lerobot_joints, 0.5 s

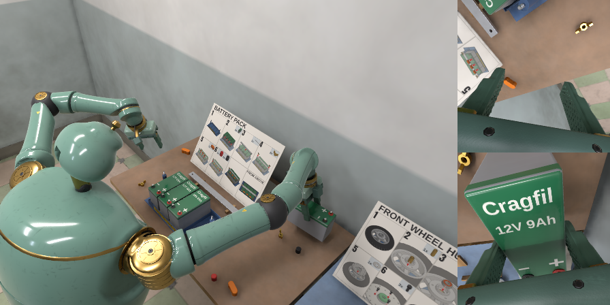R joints 112 36 -112 49 -126 107 -105, 647 -455 905, -5 -34 -94, 99 -14 0, 65. L joints 128 48 -105 115 -117 92 -111, 531 199 990, 32 -3 -95, -46 87 -18, 69. Torso joints 227. Base. Camera -185 -624 1800, 66 42 -62, 55 -84 2
{"right_j1.pos": 111.9, "right_j2.pos": 36.2, "right_j3.pos": -112.5, "right_j4.pos": 48.5, "right_j5.pos": -126.3, "right_j6.pos": 107.1, "right_j7.pos": -104.8, "right_grip.pos": 59, "left_j1.pos": 128.3, "left_j2.pos": 48.2, "left_j3.pos": -105.0, "left_j4.pos": 115.3, "left_j5.pos": -117.3, "left_j6.pos": 92.2, "left_j7.pos": -111.3, "left_grip.pos": 63, "t1.pos": 227.0, "forward.pos": 0.0, "left.pos": 0.0, "turn_left.pos": 0.0}

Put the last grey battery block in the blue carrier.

{"right_j1.pos": 114.8, "right_j2.pos": 38.1, "right_j3.pos": -108.8, "right_j4.pos": 61.0, "right_j5.pos": -133.5, "right_j6.pos": 121.0, "right_j7.pos": -91.3, "right_grip.pos": 50, "left_j1.pos": 128.3, "left_j2.pos": 48.6, "left_j3.pos": -105.0, "left_j4.pos": 115.8, "left_j5.pos": -117.5, "left_j6.pos": 92.1, "left_j7.pos": -111.2, "left_grip.pos": 63, "t1.pos": 228.0, "forward.pos": 0.1, "left.pos": -0.2, "turn_left.pos": 0.0}
